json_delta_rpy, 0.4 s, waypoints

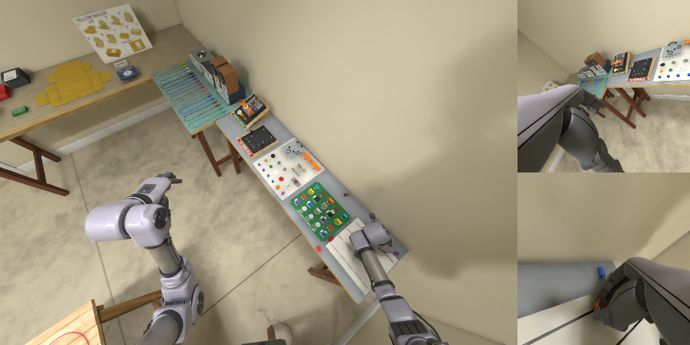R 233 -576 35, 1 -3 -100, -36 -93 3, 10, tips 15 35 124, 22 61 125, 5 60 125, -12 43 55, -28 40 50. L 428 264 373, 7 6 -100, -99 15 -6, 96, tips 15 12 123, 26 -105 124, 5 -106 125, -16 -106 122, -40 -102 103. Base. Head -6 64. Camera 221 -6 930, 43 -4 -90, -10 -100 0

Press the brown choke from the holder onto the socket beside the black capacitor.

{"right": {"position": {"x": -0.5, "y": -0.1, "z": 2.9}, "rotation": {"roll": 0.1, "pitch": 0.3, "yaw": 5.4}, "grip": 0.00, "thumb": {"thumb_x": 1.1, "thumb_y": 11.1, "thumb_z": -3.2}, "index": {"index_x": 0.0, "index_y": -5.4, "index_z": -1.7}, "middle": {"middle_x": 0.0, "middle_y": -5.1, "middle_z": -2.1}, "ring": {"ring_x": 0.2, "ring_y": -0.4, "ring_z": 0.4}, "little": {"little_x": 0.2, "little_y": 0.1, "little_z": -0.1}}, "left": {"position": {"x": 0.0, "y": 0.1, "z": 0.0}, "thumb": {"thumb_x": 0.0, "thumb_y": -0.3, "thumb_z": 0.1}, "little": {"little_x": 0.1, "little_y": -0.4, "little_z": 0.2}}, "base": {"forward": 0.1, "left": 0.0, "turn_left": 0.0}}
